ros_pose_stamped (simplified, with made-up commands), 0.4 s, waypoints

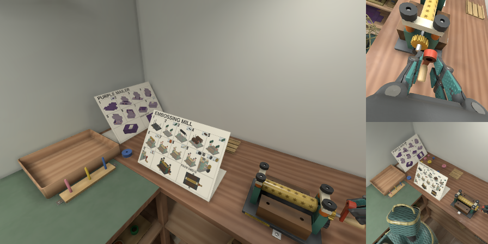R 691 -252 120, 2 66 -75, 100 -3 0, 28. Base. Camera 127 48 604, 74 48 -47, 55 -84 0
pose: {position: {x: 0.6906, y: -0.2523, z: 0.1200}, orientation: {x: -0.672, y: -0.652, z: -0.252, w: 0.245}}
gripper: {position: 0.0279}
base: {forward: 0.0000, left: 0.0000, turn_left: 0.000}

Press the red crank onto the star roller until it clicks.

pose: {position: {x: 0.6626, y: -0.2517, z: 0.0890}, orientation: {x: -0.659, y: -0.647, z: -0.273, w: 0.270}}
gripper: {position: 0.0000}
